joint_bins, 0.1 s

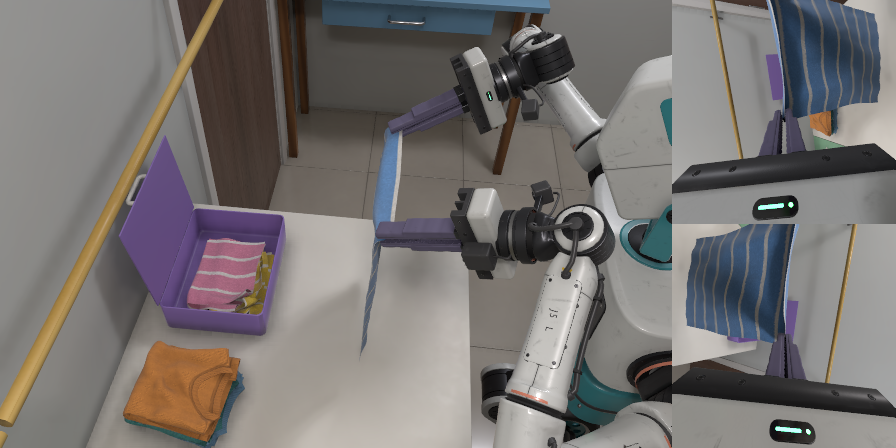R joints 117 52 -61 124 77 -86 -25, 470 -147 398, 87 27 -41, 42 0 91, 2. L joints 109 34 -51 122 66 -101 -20, 467 85 398, 88 -26 -41, -42 0 -91, 7. Torso joints 207. Base. Camera 464 663 1054, 9 -66 -74, -99 -13 0

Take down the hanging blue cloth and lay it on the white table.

131 123 128 127 132 123 132 0 132 134 127 128 138 129 129 12 128 128 128 128
